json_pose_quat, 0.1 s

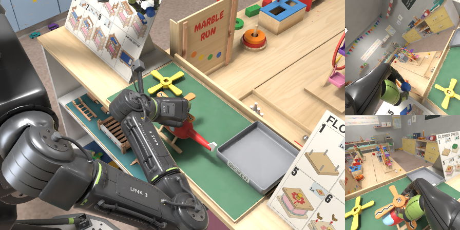R 440 -5 131, 37 53 -76, 82 -57 1, 19, tips 15 23 125, 15 70 126, 7 44 65, -10 40 58, -21 40 52. L 507 266 274, 34 4 -94, -89 33 -31, 13, tips 14 -27 124, 15 -65 126, 6 -45 63, -10 -43 56, -22 -41 51. Base. Camera 17 -716 994, 34 59 -73, 87 -50 0
{"right": {"position": [0.440, -0.005, 0.131], "rotation": [0.158, -0.829, -0.438, -0.308], "gripper": 0.019, "thumb": [0.015, 0.023, 0.125], "index": [0.015, 0.070, 0.126], "middle": [0.007, 0.044, 0.065], "ring": [-0.010, 0.040, 0.058], "little": [-0.021, 0.040, 0.052]}, "left": {"position": [0.507, 0.266, 0.274], "rotation": [0.149, -0.571, 0.803, -0.084], "gripper": 0.013, "thumb": [0.014, -0.027, 0.124], "index": [0.015, -0.065, 0.126], "middle": [0.006, -0.045, 0.063], "ring": [-0.010, -0.043, 0.056], "little": [-0.022, -0.041, 0.051]}, "base": [0.000, 0.000, 0.000]}

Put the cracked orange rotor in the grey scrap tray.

{"right": {"position": [0.440, -0.005, 0.139], "gripper": 0.004, "thumb": [0.016, 0.034, 0.123], "index": [0.017, 0.058, 0.123], "middle": [0.007, 0.045, 0.063], "ring": [-0.011, 0.041, 0.057], "little": [-0.021, 0.041, 0.051]}, "left": {"gripper": 0.000, "thumb": [0.016, -0.036, 0.122], "index": [0.016, -0.055, 0.123], "ring": [-0.011, -0.043, 0.055]}}
